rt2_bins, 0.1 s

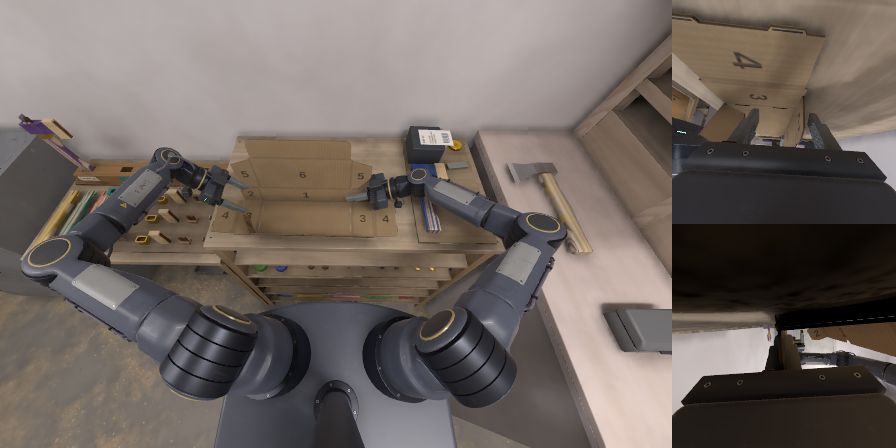R 530 -36 29, 1 94 -35, -100 1 1, 3. L 507 306 41, 0 -71 -70, 100 0 1, 70. Base. Head 1 60. Camera 41 1 692, 50 1 -87, 2 -100 0

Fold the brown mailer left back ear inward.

0 128 128 128 128 128 128 255 117 124 128 133 123 133 92 128 128 128 128 128
